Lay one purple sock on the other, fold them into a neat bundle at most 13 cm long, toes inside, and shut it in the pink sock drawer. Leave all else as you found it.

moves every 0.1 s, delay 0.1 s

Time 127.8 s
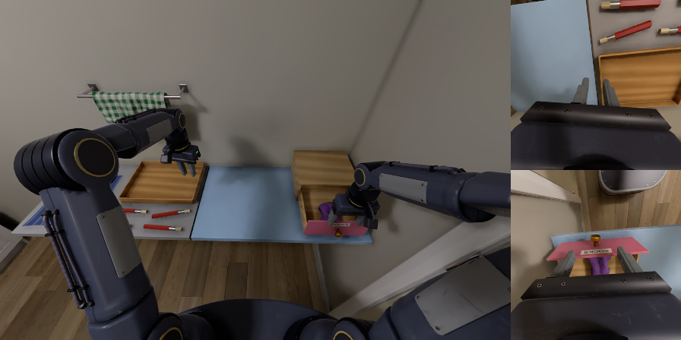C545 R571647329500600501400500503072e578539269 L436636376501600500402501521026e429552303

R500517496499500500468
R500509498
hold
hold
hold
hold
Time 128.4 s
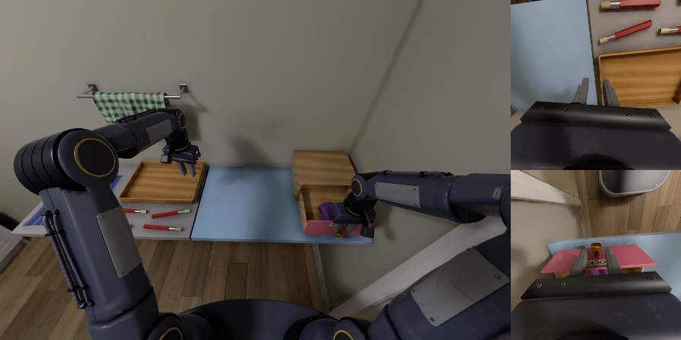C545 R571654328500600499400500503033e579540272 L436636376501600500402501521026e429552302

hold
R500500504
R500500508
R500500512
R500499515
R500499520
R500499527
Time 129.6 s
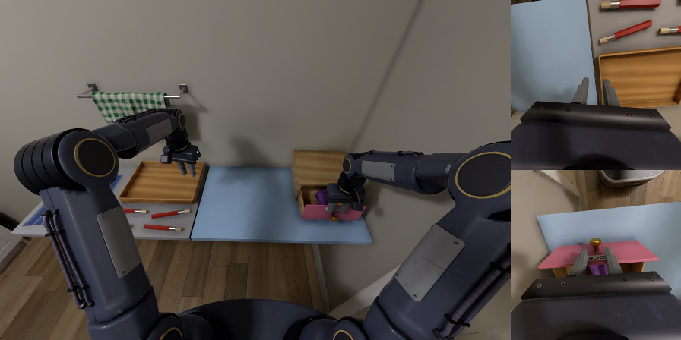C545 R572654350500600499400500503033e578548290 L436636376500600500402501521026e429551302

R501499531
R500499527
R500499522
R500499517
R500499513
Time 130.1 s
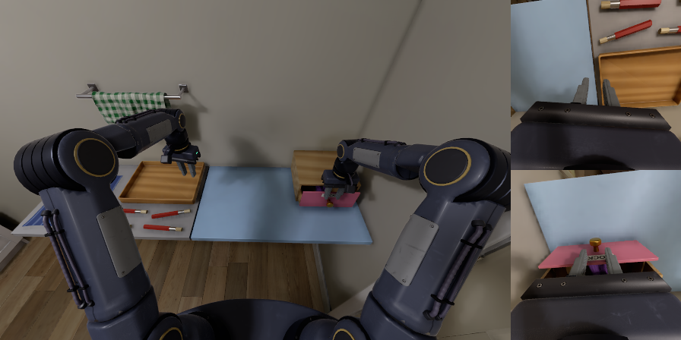C545 R572654363500600499400500503033e577553297 L436636376500600500402501521026e429552302

R500499510
R500499507
R500499505
R500499503
R500499502
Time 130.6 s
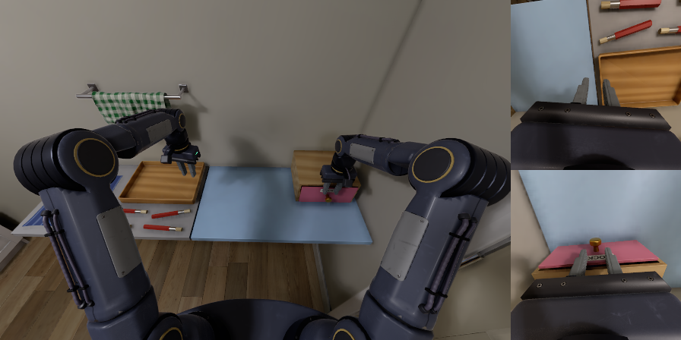C545 R572654369500600499400500503033e577556301 L436636376501600500402501521026e429552302

hold
hold
R500499500
hold
R500499501
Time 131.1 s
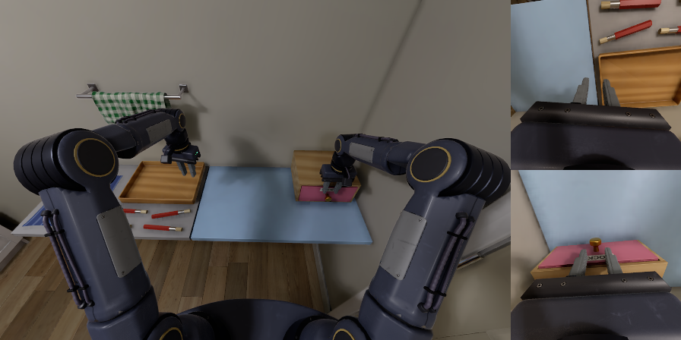C545 R572654369500600500400500503033e577556301 L436636376501600500402501521026e429552302

hold
hold
R500499500
hold
hold
R500499501
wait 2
R500499502
hold
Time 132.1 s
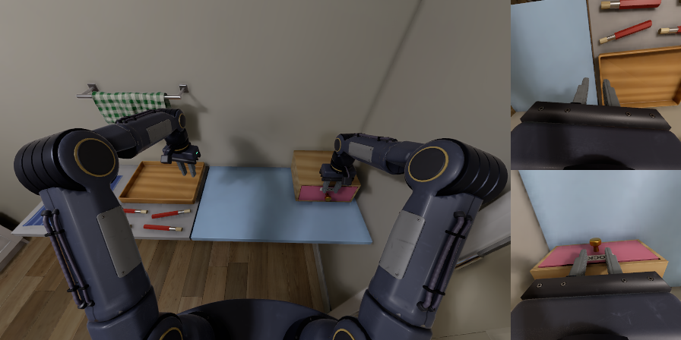C545 R572654370500600499400500503033e576557302 L436636376501600500402501521026e429552302

hold
R499495493
R496489484
R489480475
R482472473500500500540
R473466478500500500540
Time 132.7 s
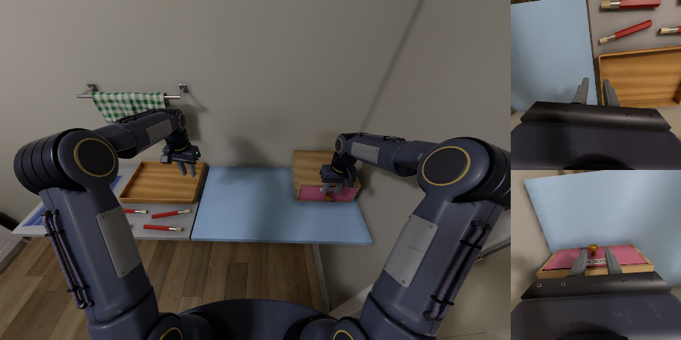C545 R569648363500600500400500503033e576552296 L436636376501600500402501521026e429552302

R466463483500500500540
R463462488500500500540
R464462489500500500540
R468466490500500500540
R473471491499500501540
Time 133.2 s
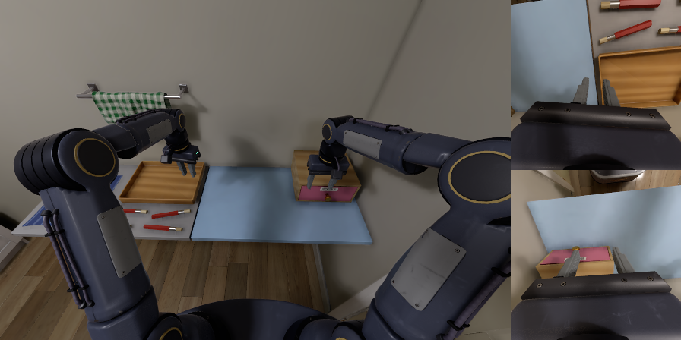C545 R552629356501600501400501503069e572543285 L436636376501600500402501521026e429552302

R481480493499500501537
R487486495
R494493497
hold
hold
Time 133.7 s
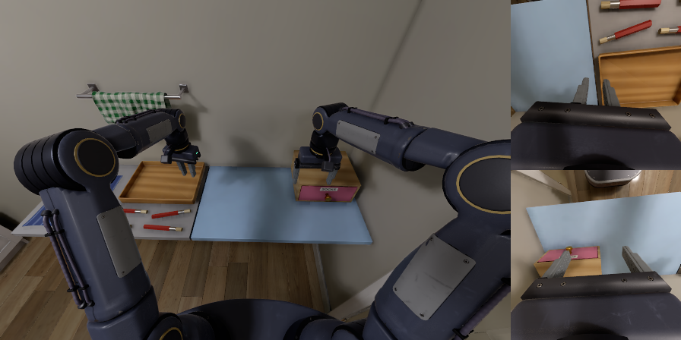C545 R544621354500600500400500503110e569541282 L436636376501600500402501521026e429552302

hold
hold
R500499499
hold
hold
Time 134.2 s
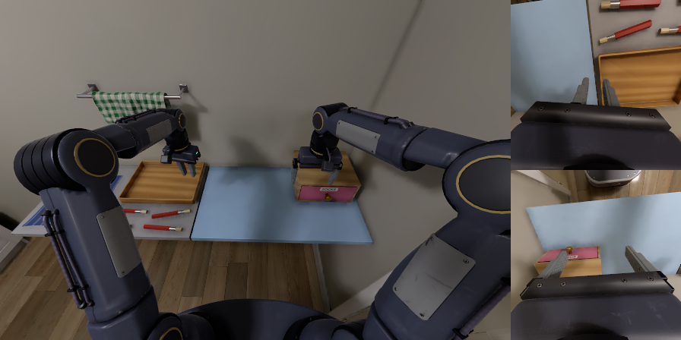C545 R544621354500600500400500503110e569541282 L436636376501600500402501521026e429552302

hold
hold
hold
hold
hold
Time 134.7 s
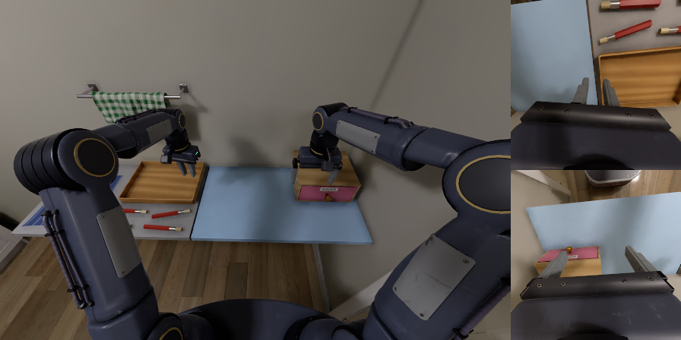C545 R544621354500600500400500503110e569541282 L436636376501600500402501521026e429552302

done
